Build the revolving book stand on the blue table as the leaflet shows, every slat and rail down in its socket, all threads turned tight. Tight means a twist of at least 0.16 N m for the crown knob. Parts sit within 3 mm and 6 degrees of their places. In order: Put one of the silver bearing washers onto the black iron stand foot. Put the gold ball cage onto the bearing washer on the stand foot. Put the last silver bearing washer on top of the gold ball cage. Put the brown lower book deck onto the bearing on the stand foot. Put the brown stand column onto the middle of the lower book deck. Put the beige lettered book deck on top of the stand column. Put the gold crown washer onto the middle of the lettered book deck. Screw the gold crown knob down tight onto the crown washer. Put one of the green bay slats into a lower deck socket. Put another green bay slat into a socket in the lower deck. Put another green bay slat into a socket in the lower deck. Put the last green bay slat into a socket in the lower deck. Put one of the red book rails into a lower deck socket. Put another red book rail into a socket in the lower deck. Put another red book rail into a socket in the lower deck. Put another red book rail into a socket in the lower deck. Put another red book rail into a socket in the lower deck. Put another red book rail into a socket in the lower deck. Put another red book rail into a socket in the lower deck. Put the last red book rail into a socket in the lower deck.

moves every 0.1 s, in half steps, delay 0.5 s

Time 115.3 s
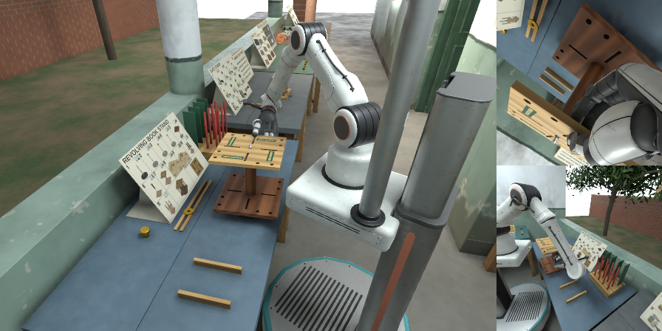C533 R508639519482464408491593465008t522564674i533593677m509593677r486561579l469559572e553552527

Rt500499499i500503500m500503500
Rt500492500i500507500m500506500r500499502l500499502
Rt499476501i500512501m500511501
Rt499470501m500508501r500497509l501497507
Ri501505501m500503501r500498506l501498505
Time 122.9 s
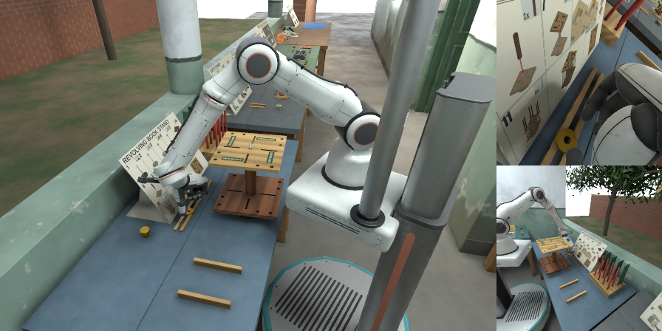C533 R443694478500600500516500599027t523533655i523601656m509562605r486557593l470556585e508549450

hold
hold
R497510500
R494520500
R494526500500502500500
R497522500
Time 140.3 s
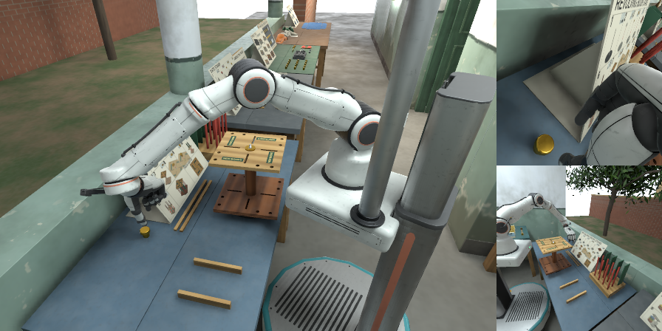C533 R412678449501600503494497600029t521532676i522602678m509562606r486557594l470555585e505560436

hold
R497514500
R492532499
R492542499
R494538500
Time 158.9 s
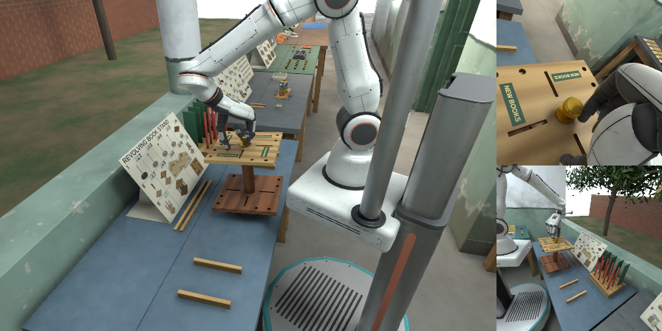C533 R491628487500600500589500546032t521531677i519607678m509562605r486557594l470555585e553514459

R511498473501492502500i501505501
R493498470500492500500i501507501
R477496475500494500500i501507501
R463494490500494500500i501505501
R456496503500492500500
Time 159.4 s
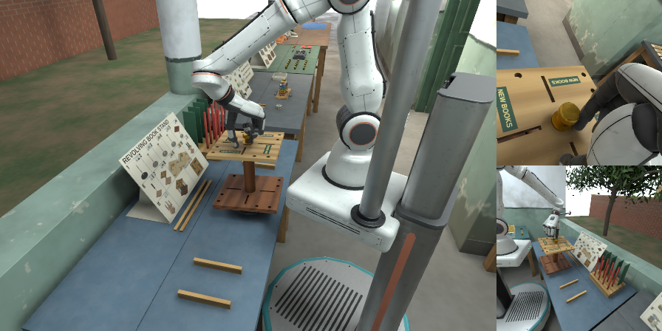C533 R499629489499600499586501552024t521531677i522592676m509562605r486557594l470555585e562511459

R457498523
R464500538500490503500i504489499
R482500550i504490499
R500502552i504491499
R519504550
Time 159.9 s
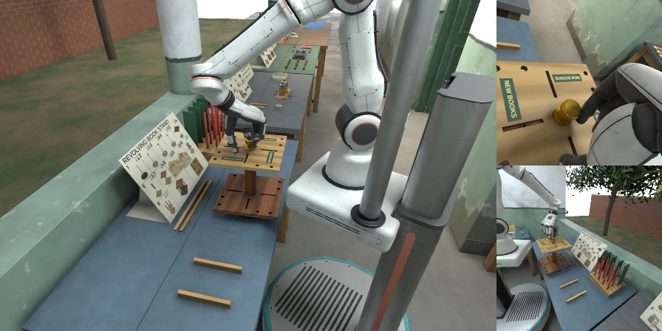C533 R498629481499600500584501554033t521531677i520608679m509562606r486557594l470555585e561511457

R533508543
R549510524i503502501
R555510506i502507502
R538510502i501511503
Ri500516503
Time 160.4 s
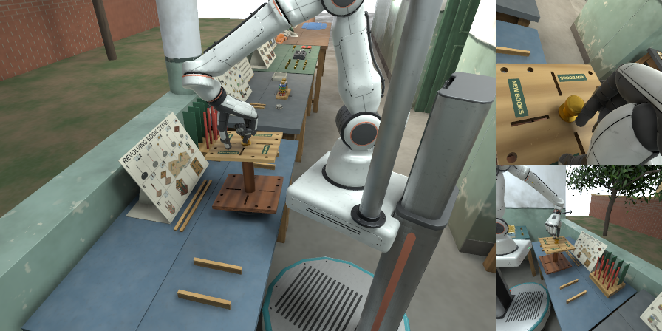C533 R492628488500600500582500557028t521531677i521598677m509562605r486557594l470555585e557513458

Ri499516503
Ri498504500
R503498500i498499500
R505498496i499497499
R511496470
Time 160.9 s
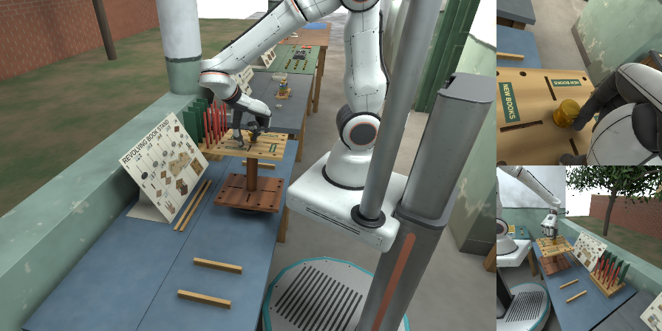C533 R503628491499600501582501558024t521531677i524591676m509562606r486557594l470555585e567510458

R518492440
R506492440
R486498459
R468500480
R459500498
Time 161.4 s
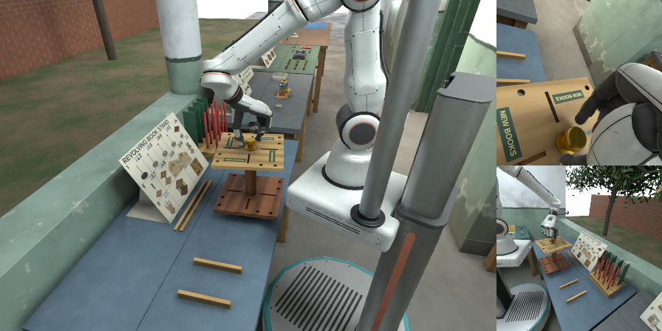C533 R503629492498600500581501559031t521531677i522604679m509562606r486557594l470555585e568510458

R465500517
R475500532
R488500542
R500500550
R516504547
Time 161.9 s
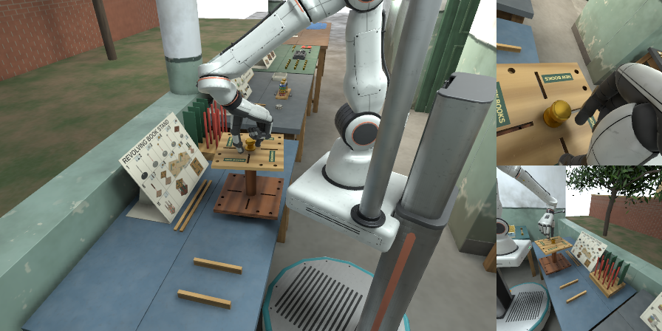C533 R501628479498600500581501559030t521531677i522603678m509562606r486557594l470555585e567510456

R531506537
R541506515i501508502
R540506498i501510503
R527504480500498500500i501510502
R513500463i499501500
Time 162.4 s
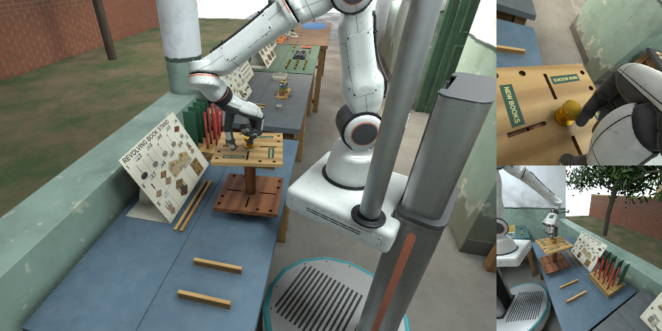C533 R497627485500600499582501557028t521531677i520599677m509562605r486557594l470555585e562511458

R496498461i499498499
R482498466
R469500482
R462502498
R465500517
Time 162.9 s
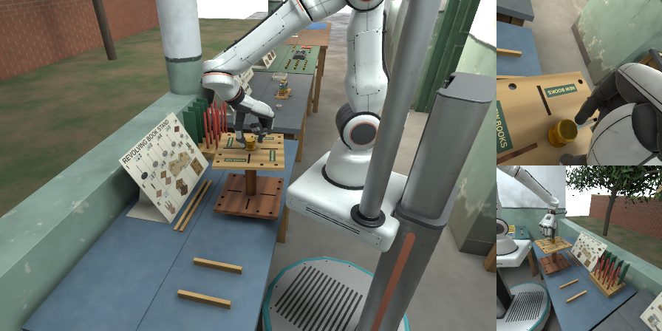C533 R505628487498600499581502558031t521531677i522604679m509562606r486557594l470555585e570510457

R473500530
R490498540
R501500551i502499500
R517504545
R531506534
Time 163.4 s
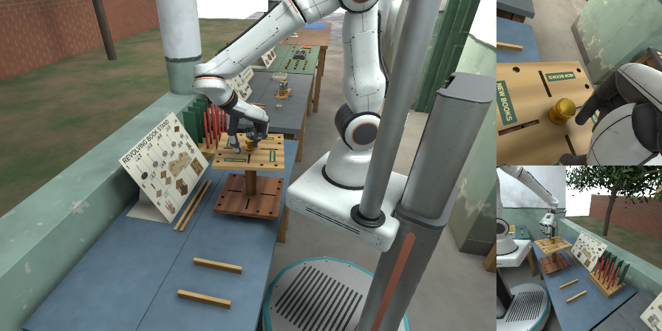C533 R499628480499600500581501558030t521531677i521603678m509562606r486557594l470555585e564511456

R540506513501496502500i501507502
R540506498i501510502
R527502480i501510502
R516500463i500502500
R498500460i499499500
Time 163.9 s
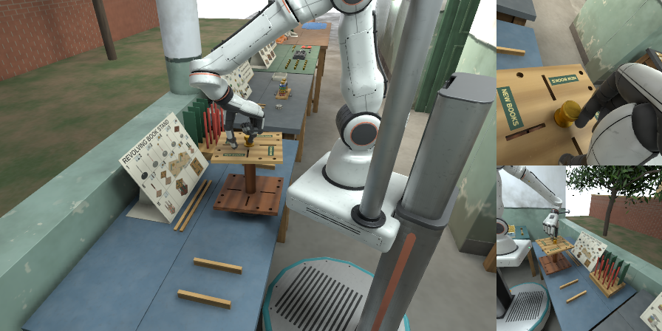C533 R498627487500600499582501557026t521531677i521595677m509562605r486557594l470555585e562511458

R480500467i499497499
R466500482
R462500498
R466500516
R475500529
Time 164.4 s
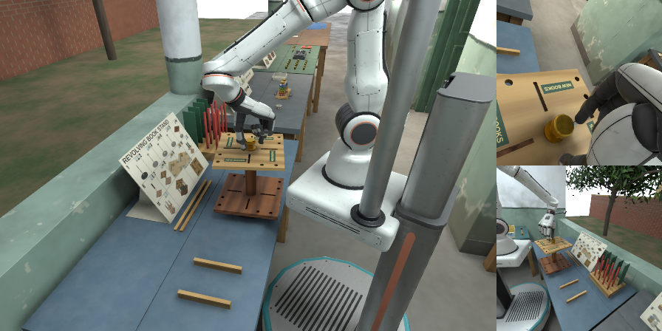C533 R505628484499600500581501558031t521531677i522605679m509562606r486557594l470555585e570510457

R485498526
R490500519
Ri502500501
hold
hold
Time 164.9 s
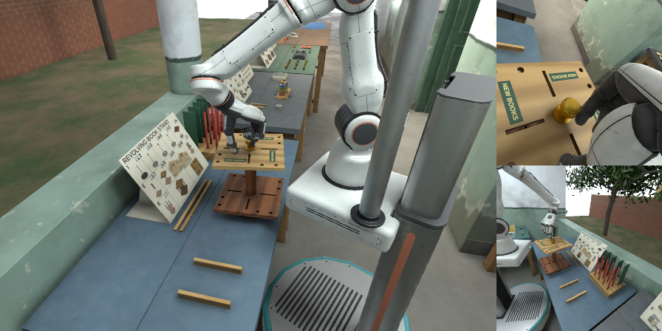C533 R497628481500600500581500558030t521531677i521602678m509562606r486557594l470555585e562511457

R499504527
R508504543i503500500
R519504544
R531508534i503504501
R539506515i502508502
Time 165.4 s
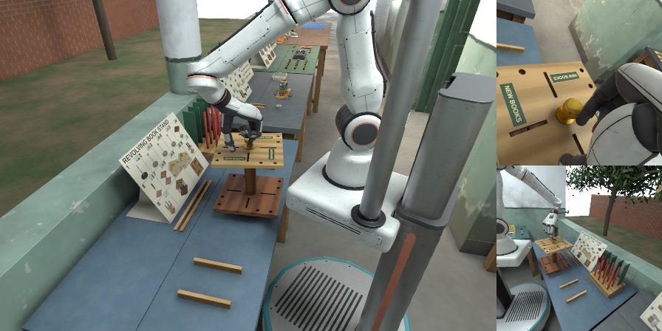C533 R496628482500600500582500557030t521531677i520602678m509562605r486557594l470555585e560512457

R540506498i501511503
R530504480i500511502
R516500463i499502500
R496498459i498498499
R480498467
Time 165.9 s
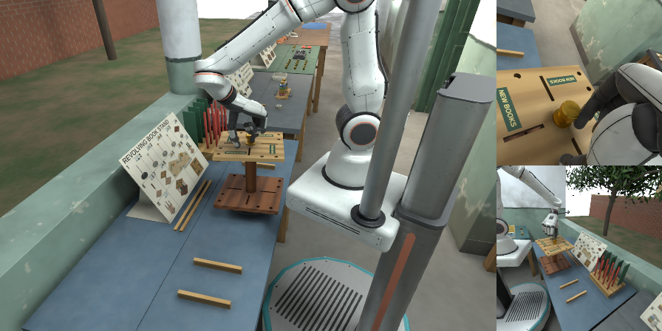C533 R501628489500600500582500557026t521531677i522594677m509562605r486557594l470555585e564511458

R467500483499500498500
R461502497i500499500
R466500516
R475500532
R488498542
